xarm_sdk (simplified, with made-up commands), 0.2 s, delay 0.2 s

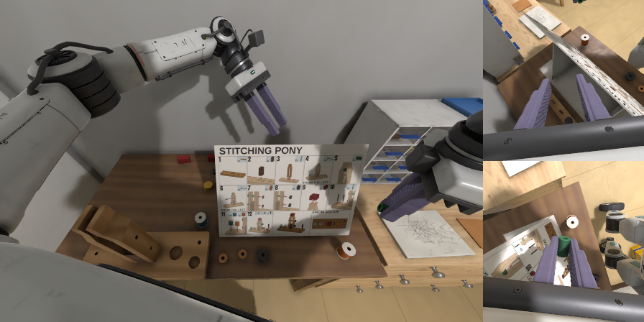R 389 -243 231, 0 -1 -100, -97 24 0, 18. L 550 22 288, -20 -67 -72, -95 30 -2, 44. Base. Head 15 47. Camera 147 21 561, 66 18 -73, 26 -97 0
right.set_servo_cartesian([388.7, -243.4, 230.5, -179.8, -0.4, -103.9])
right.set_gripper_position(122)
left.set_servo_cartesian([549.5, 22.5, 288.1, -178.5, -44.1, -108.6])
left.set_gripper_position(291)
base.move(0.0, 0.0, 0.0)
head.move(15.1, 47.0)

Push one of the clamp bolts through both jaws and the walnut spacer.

right.set_servo_cartesian([388.7, -243.3, 230.6, -179.9, -0.4, -103.9])
right.set_gripper_position(0)
left.set_servo_cartesian([558.1, 82.6, 187.3, -180.0, -44.7, -104.9])
base.move(-0.1, 0.0, 0.0)
head.move(15.0, 47.0)
